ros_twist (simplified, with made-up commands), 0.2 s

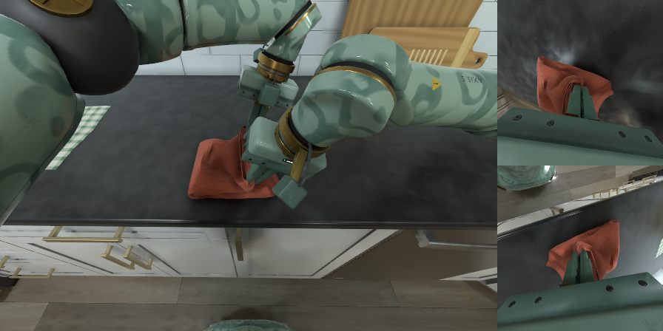R 400 -12 228, 18 41 -89, 0 91 42, 4. L 537 -9 229, -16 30 -94, 0 -95 -30, 2. Base. Head 0 50. Camera 192 -1 507, 64 0 -77, 0 -100 0

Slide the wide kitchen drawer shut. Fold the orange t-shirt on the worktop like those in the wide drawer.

right_twist: {linear: {x: -0.007, y: -0.023, z: -0.013}, angular: {x: 0.14, y: 0.08, z: 0.04}}
right_gripper: {position: 0.000}
left_twist: {linear: {x: 0.019, y: -0.022, z: -0.010}, angular: {x: 0.04, y: -0.08, z: -0.04}}
left_gripper: {position: 0.000}
cmd_vel: {linear: {x: 0.000, y: 0.000}, angular: {z: 0.00}}
head: {pan: 0.00, tilt: 0.00}
